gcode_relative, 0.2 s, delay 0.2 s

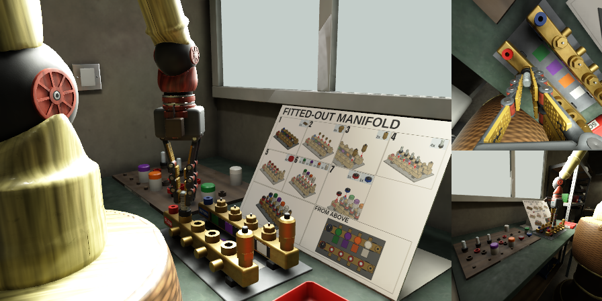R 273 264 960, 0 0 -100, 87 -49 -1, 14. Base. Camera 104 -442 1215, 34 91 -22, 93 -36 -3

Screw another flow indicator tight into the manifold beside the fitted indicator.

G91 G1 X0.2 Y0.9 Z-0.7 A0.0 B0.0 C0.0 S22.2
